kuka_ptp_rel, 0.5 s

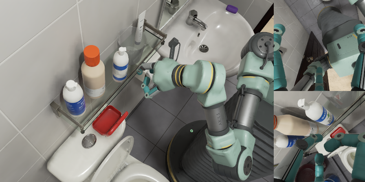R joints 74 -20 40 132 52 107 -61, 337 -476 1268, 0 -74 -68, -19 66 -72, 9, tips 0 0 146, 16 9 109, -17 10 108. L joints 153 21 -97 83 -88 144 -76, 308 90 1505, 0 0 -100, 0 -100 0, 142, tips 0 82 147, 71 -41 147, -71 -41 147. Torso joints 482. Camera 726 -290 1955, -42 -20 -88, -59 80 10

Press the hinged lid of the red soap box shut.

R: PTP_REL {A1 -28.26, A2 6.94, A3 -11.61, A4 -1.23, A5 4.78, A6 18.92, A7 15.25}
R: GRIP(9.8)
L: PTP_REL {A1 0.04, A2 0.07, A3 -0.06, A4 -0.01, A5 -0.03, A6 0.06, A7 -0.12}
